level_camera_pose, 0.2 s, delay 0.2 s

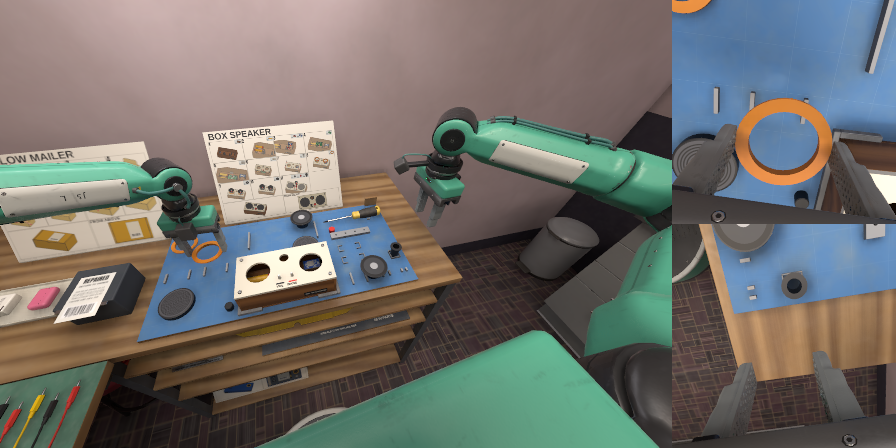R 224 391 436, 1 100 0, -26 0 97, 46. L -334 469 391, 1 100 -2, 98 0 19, 75. Base. Camera 573, 0 70 72, 100 0 0
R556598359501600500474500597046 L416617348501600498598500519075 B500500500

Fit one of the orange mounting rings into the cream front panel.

L443614345501600502599499513065
